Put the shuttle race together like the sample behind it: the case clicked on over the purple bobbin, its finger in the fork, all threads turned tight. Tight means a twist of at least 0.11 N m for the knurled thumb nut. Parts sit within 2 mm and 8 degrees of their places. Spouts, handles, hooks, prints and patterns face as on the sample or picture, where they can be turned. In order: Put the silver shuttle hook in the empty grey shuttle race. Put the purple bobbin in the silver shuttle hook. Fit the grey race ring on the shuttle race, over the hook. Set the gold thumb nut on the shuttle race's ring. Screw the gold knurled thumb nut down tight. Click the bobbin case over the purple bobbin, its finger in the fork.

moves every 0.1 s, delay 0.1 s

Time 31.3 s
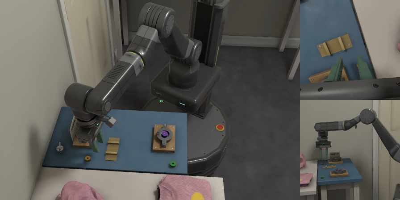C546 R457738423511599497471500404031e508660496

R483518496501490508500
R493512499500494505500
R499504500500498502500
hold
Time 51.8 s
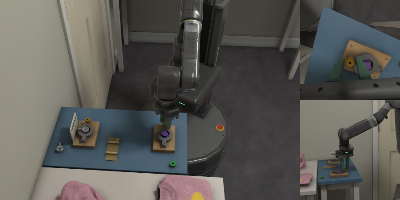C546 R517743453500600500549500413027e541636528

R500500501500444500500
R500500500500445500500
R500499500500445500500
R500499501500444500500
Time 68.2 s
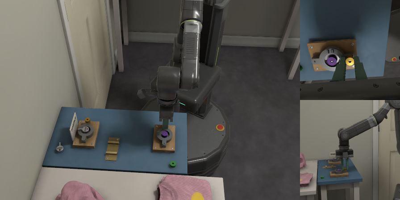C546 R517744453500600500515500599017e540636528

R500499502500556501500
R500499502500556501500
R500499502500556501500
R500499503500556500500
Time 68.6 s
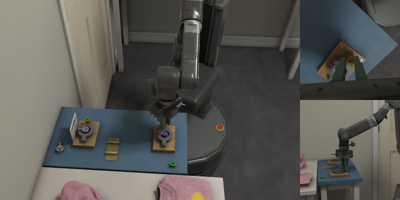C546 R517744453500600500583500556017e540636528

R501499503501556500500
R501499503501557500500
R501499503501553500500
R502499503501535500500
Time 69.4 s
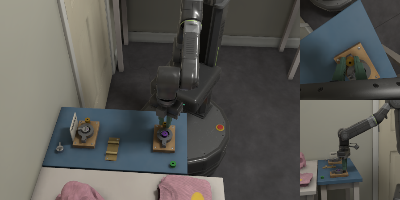C546 R517744453500600500586500450017e541636528

R501499501500507500500
R501499501500508500500
R501499501500507500500
hold
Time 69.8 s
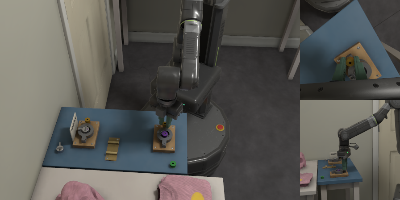C546 R517744453500600500583501444017e541636528

hold
R501499500500502500510
hold
hold
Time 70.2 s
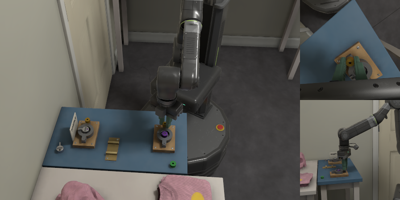C546 R517744453500600501581501441017e541636528

hold
hold
hold
R500485501498495501500
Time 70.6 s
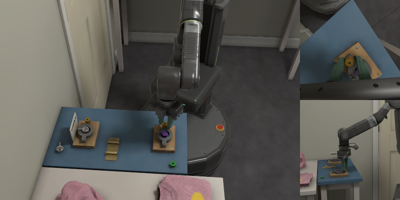C546 R517744453500600501580501440027e541636528

R499470501497490502511
R498462502496487504500
R494462500496484505500
R484461498496483507500
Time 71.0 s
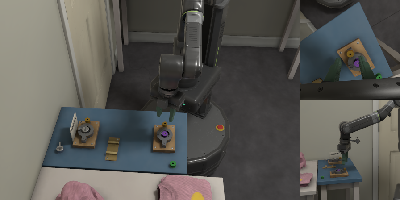C546 R516731453496600496588502453038e542634535

R472464495498484508500
R460474492502485508500
R450486490505486508500
R445494489507487508500
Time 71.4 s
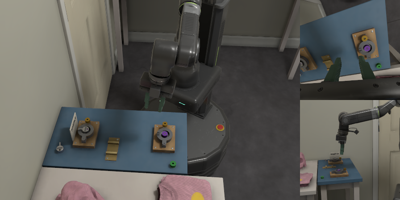C546 R503718450486599493596512476038e541634539

R444498489509487507500
R444500489510487506500
R445500489510487506500
R445499489510487506500
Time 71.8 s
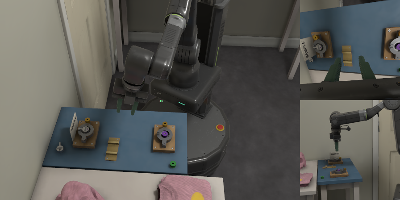C546 R478717445478597503597523498038e534638525

R445499489510487505500
R445499489510487505500
R445499490510487505500
R446499490510487504500
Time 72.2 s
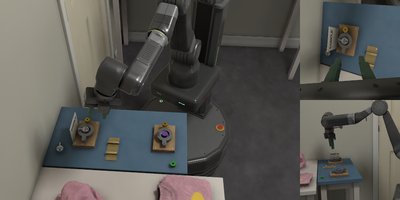C546 R455717440469594512594528521038e523646511

R446501489510488504500
R447506489510488503500
R450513490511488502500
R461522492513488500500
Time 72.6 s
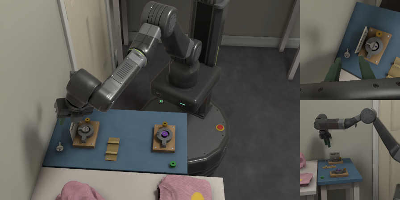C546 R431719435463590520587527542038e511658497

R474530494514488499500
R486534497514488497500
R494534499514489496500
R498531500514490496500
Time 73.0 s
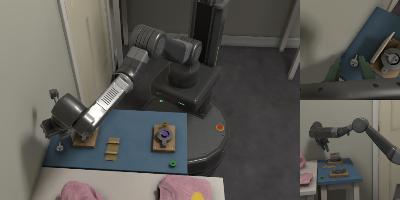C546 R421732433461586532578513561038e501673486

R500527500512491496500
R501516501507495498500
hold
R501499501500500500500
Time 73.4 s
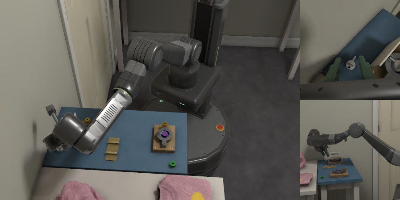C546 R421742432461583541572500569038e499682481

hold
R500501500
R501508500
R501515500
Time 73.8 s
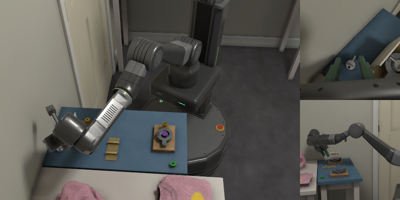C546 R421742432461583541572500569038e499682480

R501516500
R500513500
R501507501
R501502501
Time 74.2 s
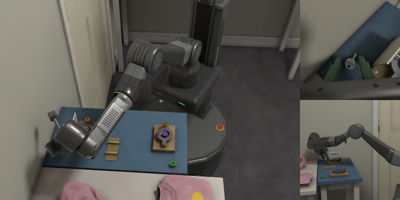C546 R421749432461583541572500569038e499683479

hold
hold
hold
R500499501500500500475
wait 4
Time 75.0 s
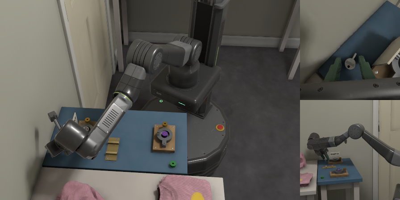C546 R421749432461583541572500569034e499684479

hold
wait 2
R507486497500497500500
R514474493500492500500
R525470487500487500500
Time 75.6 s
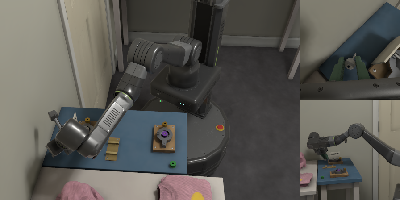C546 R422746431460583539570500572024e500683480

R533477484500484500500
R541483486500483500500
R544487492500483500500
R546491499500482500500
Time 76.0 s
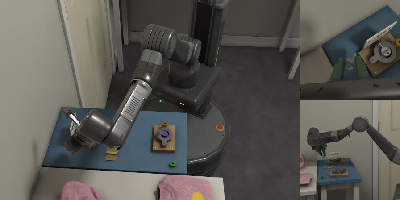C546 R437737425452583529551500586024e511671484

R546494505499482500500
R546497510499482499500
R545498512500483499500
R545499512500483500500
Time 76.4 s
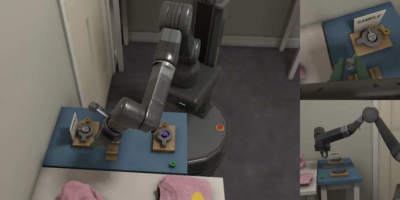C546 R457735427446583514526500597024e524656495

R545499512500482500500
R546499512500482499500
R546499513500483499500
R545500513500483500500
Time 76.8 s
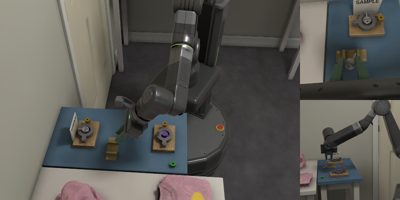C546 R477735432444583500500500600024e534645508

R545499512500482500500
R545499512500482499500
R545499513500483499500
R544501513500483499500
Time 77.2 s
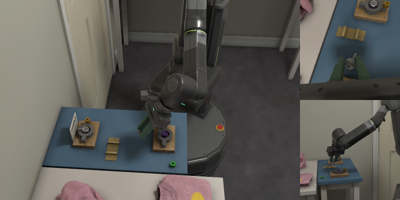C546 R497735437446582485473500596024e542639521

R542503511500483500500
R534507509500487500500
R524510507500491499500
R512508504
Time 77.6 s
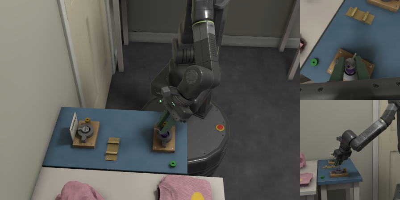C546 R513737442450582473453500588024e546636531

hold
hold
hold
hold
R499500500500499500500
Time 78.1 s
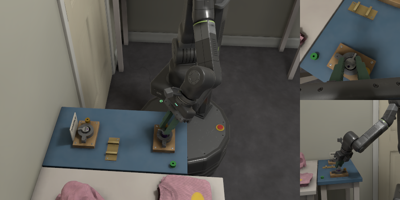C546 R515738442451583472451500587024e547635532

hold
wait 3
R500501500
R500503500
R499505501
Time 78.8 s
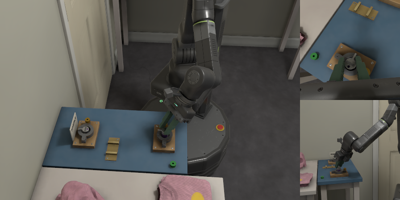C546 R515739442451583472450500587024e547635531

R499506501
R499505501
R500505501
R500505501
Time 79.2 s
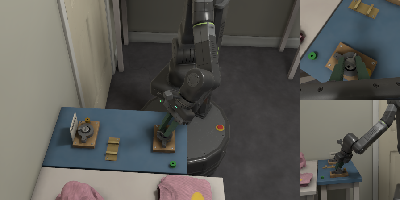C546 R515741442451583472450500587024e547636530

R500504501
hold
hold
R499502500
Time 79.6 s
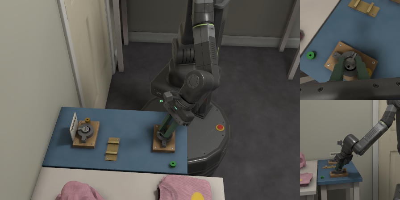C546 R515743442451583472450500587024e547636529

R499504500
R499506500
R500508500
R500509501
R499510501
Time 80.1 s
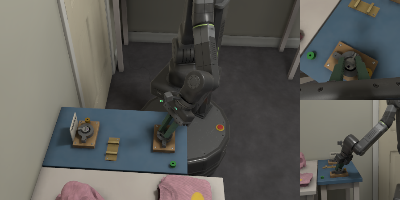C546 R515743442451582471450500587024e547636528

hold
hold
R499507501
R499504501
R500501501
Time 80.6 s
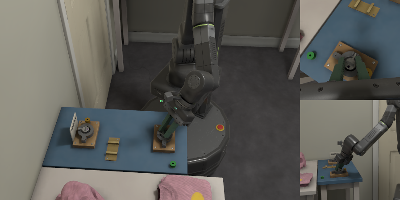C546 R515743442451582471450500587024e547636528

R500499501
R500498501
hold
hold
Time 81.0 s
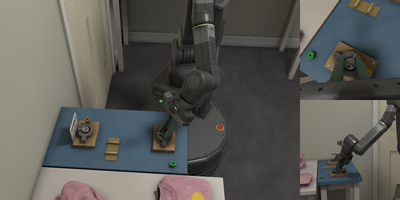C546 R515743442451583472450500587024e547636529

R500499500500500500510
hold
R499500501
hold
R500500501
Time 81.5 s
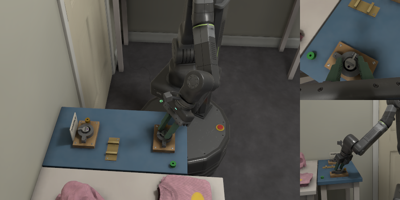C546 R515743442452583472450500587034e547636529

hold
hold
hold
R502482502
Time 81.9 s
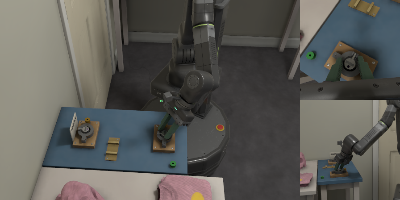C546 R515743442451583472450500587034e547636529

R505464504
R510453507
R514453509
R514459509
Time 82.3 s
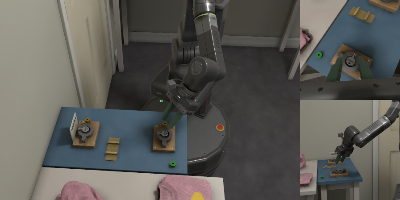C546 R518728444452583472450501587034e547634538

R512470507
R506484504
R502494501
hold
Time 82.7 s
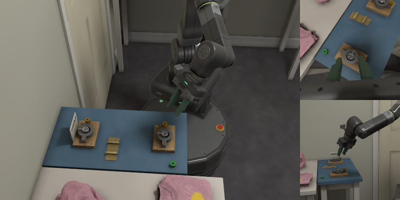C546 R522717446452583472450500587034e546632547

hold
hold
R499500501
hold
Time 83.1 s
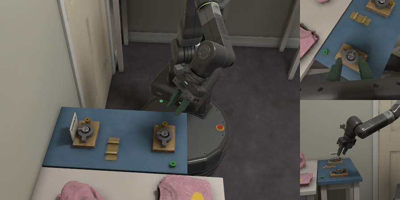C546 R522717446451583472450500587034e546632546

hold
hold
hold
hold
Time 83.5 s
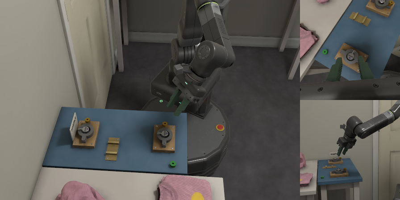C546 R522717446451583472450500587034e546632547

done
